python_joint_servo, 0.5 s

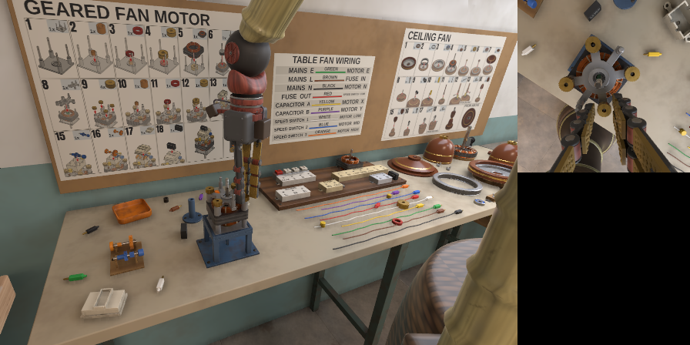R joints -48 11 35 96 0 38 165, 377 392 169, 0 0 -100, 89 -45 0, 25. Torso joints 273. Camera -174 368 459, 91 -1 -41, 1 -100 4
arm.servo_j([-0.845, 0.185, 0.619, 1.675, 0.003, 0.658, 2.883])
arm.gripper.move(0.025)
torso.move(0.273)

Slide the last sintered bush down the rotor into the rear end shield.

arm.servo_j([-0.845, 0.148, 0.592, 1.684, 0.003, 0.712, 2.884])
